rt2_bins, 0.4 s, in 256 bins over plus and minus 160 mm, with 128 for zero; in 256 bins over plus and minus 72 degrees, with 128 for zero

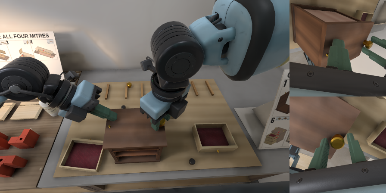R 365 -59 198, -1 1 -100, 64 -77 -1, 35. L 391 79 190, 0 -68 -73, -1 -73 68, 0. Base. Head -3 50. Camera 184 -5 521, 64 -3 -77, -5 -100 0

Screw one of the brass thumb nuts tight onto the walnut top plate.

0 128 128 127 129 128 213 172 128 128 128 128 128 128 254 128 128 128 128 128
